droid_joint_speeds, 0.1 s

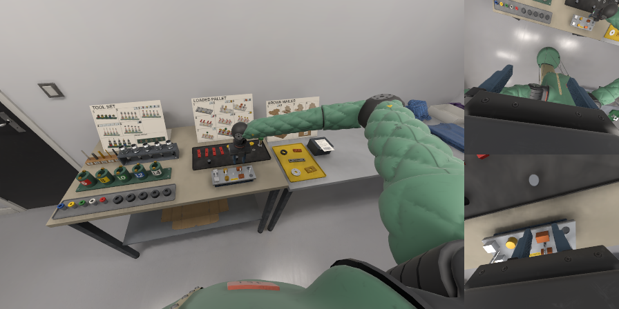R joints 85 41 -109 105 -100 70 -114, 723 -157 82, -1 0 -100, 1 -100 0, 40. L joints 161 53 -105 112 -35 113 -116, 420 262 870, 0 0 -100, 0 -100 0, 110. Torso joints 829. Base. Head -10 45. Camera 142 -13 740, 69 -12 -71, -17 -98 0

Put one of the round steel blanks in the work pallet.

[-0.05, -0.20, 0.09, -0.55, 0.16, 0.00, -0.37, 0.64, 0.01, 0.01, 0.01, 0.01, 0.01, 0.00, 0.01, 0.00, 0.000, 0.000, 0.000, 0.00, 0.00, 0.00]
